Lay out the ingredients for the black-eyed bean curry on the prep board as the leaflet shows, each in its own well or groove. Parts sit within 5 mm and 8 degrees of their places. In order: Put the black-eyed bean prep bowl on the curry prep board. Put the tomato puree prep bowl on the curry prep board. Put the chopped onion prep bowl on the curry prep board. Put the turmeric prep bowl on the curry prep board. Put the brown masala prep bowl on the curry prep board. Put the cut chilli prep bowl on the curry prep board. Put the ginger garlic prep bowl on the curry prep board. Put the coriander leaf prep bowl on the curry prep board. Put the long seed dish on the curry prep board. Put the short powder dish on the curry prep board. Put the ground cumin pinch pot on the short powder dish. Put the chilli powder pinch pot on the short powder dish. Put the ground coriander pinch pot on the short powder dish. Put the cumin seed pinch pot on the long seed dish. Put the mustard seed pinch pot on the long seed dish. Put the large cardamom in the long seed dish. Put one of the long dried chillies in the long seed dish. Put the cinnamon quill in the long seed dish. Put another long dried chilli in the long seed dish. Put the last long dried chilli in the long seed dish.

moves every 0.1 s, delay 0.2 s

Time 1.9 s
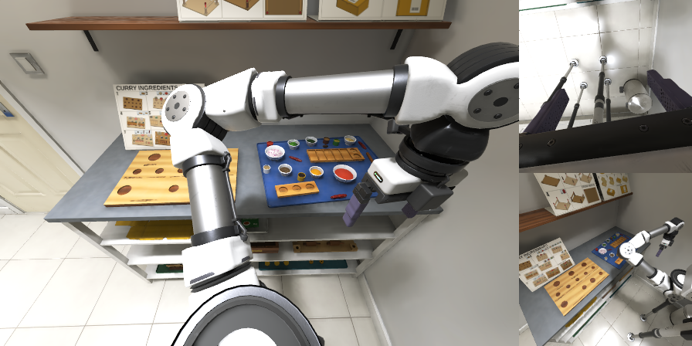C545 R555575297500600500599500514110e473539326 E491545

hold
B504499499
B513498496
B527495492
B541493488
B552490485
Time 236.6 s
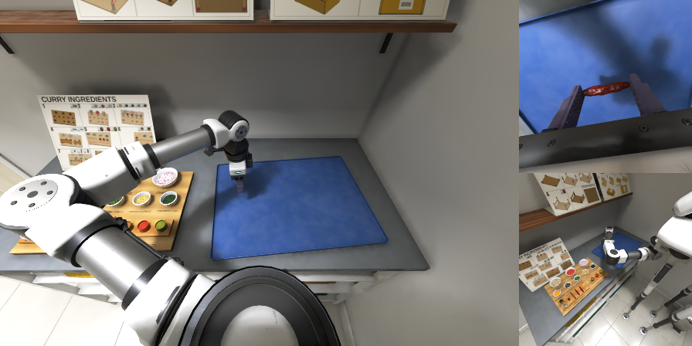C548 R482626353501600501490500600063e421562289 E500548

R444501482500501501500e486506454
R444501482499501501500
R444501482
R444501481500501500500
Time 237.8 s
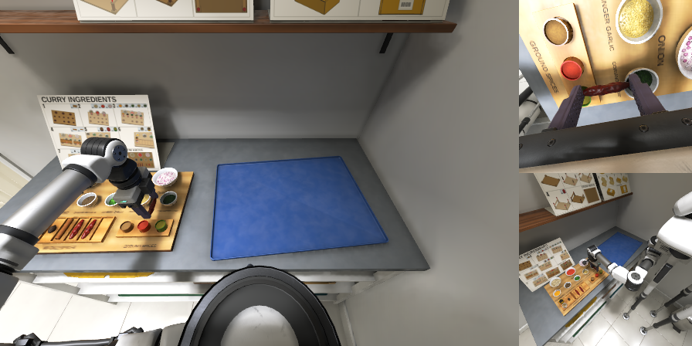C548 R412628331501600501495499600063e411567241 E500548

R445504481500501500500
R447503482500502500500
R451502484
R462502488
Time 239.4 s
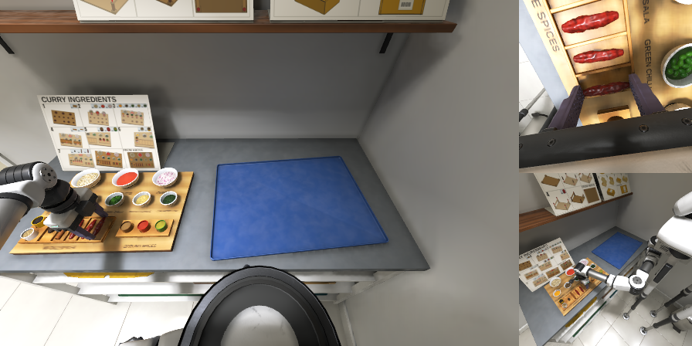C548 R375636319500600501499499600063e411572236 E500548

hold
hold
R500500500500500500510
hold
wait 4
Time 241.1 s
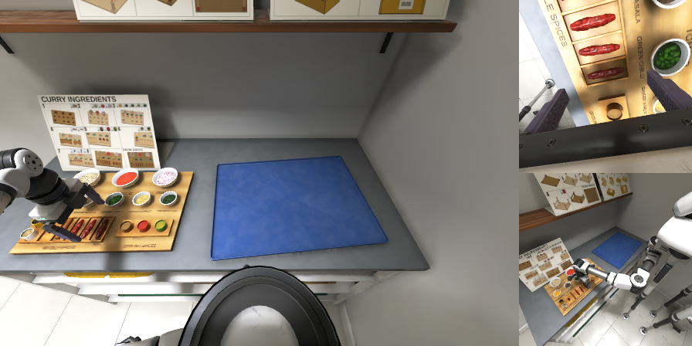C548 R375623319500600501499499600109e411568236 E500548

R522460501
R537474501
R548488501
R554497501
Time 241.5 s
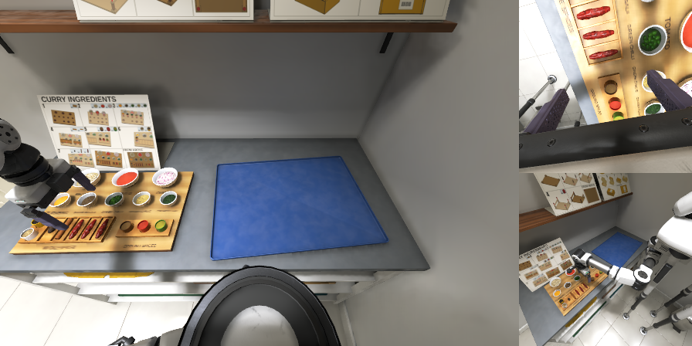C548 R381606320500600501499499600109e413559235 E500548

R555499501
R555501502
R555501502
R555503502
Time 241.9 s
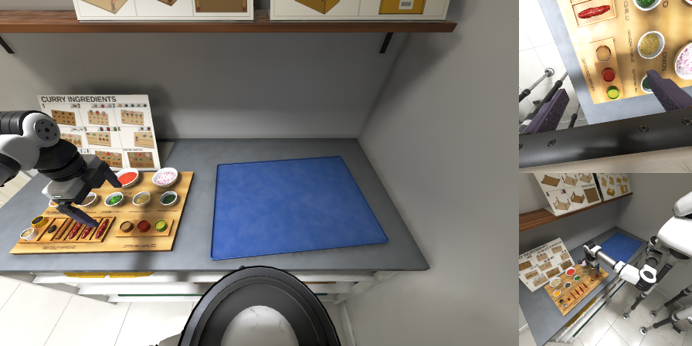C548 R403604319499600501499499600109e414556230 E500548

R554504502
R552506502
R548507502
R537506502
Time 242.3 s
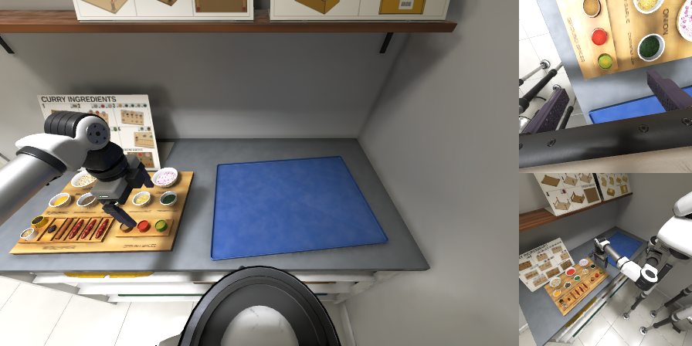C548 R426606320499600500499500600109e415554229 E500548

R525504501
R512502500
R504501500
hold
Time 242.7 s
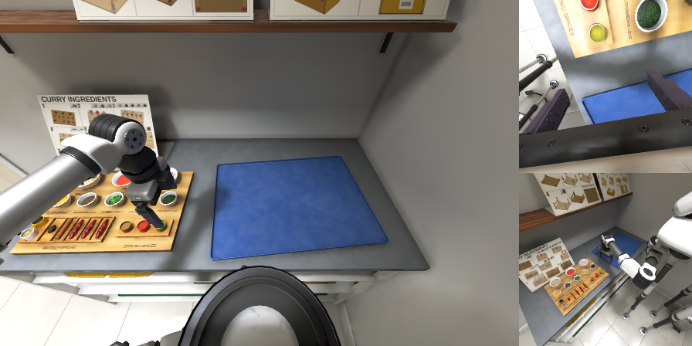C548 R440608320500600500499500600109e415553232 E500548

hold
hold
R500500500
hold
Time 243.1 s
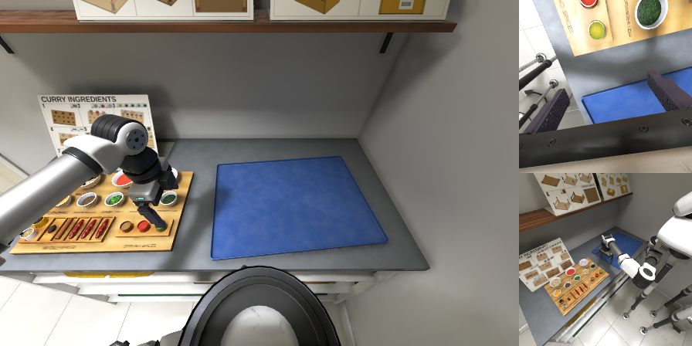C548 R440608320500600500499500600109e414553233 E500548

hold
hold
hold
hold
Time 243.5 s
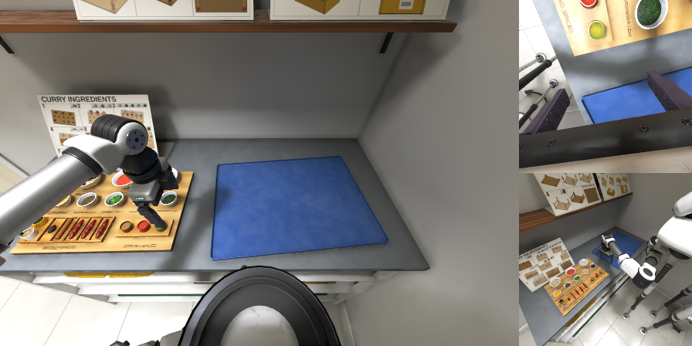C548 R440608320500600500499500600109e414553233 E500548

done
